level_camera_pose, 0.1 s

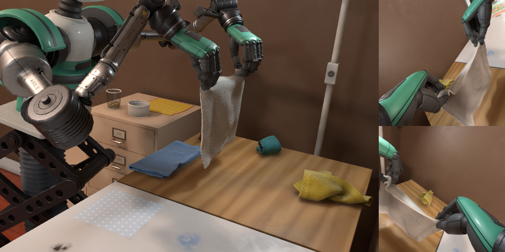R 56 207 928, 20 97 15, 94 -14 -32, 0, tips 14 41 126, 24 52 126, 3 52 126, -12 47 122, -28 49 109. L 164 210 1105, 9 99 -15, -51 17 84, 0, tips 18 -42 122, 20 -59 126, 4 -56 125, -13 -53 122, -27 -54 109. Base. Camera 670, 2 33 94, 100 -7 0
R514552482520597515594486468000t500500500i500500500m500500500r500500500l500500500 L541553526509599485449517584000t500500500i500500500m500500500r500500500l500500500 B500500500

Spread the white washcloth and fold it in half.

R514552482520597515593486467000t503527489i496484493m501492496 L541553526509599486449517584000t499486494i500512495m500504498
